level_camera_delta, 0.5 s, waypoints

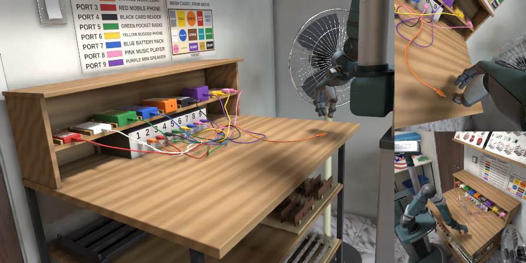R 400 261 1118, 1 100 1, -35 -1 94, 21, tips 15 29 124, 24 65 126, 6 65 126. Base. Camera 1117, -2 25 97, 100 8 0

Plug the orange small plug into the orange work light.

R488563494500496500499t500499501i500500500m500500500 B500500500
